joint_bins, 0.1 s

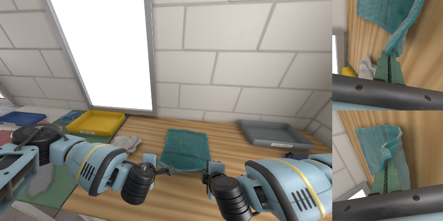R joints 111 33 -117 132 -153 85 23, 455 -128 935, 72 -1 -69, -69 1 -72, 3. L joints 101 33 -107 131 24 -90 16, 456 107 934, 73 -1 -69, -69 0 -73, 3. Torso joints 462. Base. Head 8 32. Camera 167 13 1402, 84 12 -53, 14 -99 0

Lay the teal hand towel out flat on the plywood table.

124 127 124 129 123 129 132 2 123 127 125 129 123 127 131 0 128 128 128 128 128 128
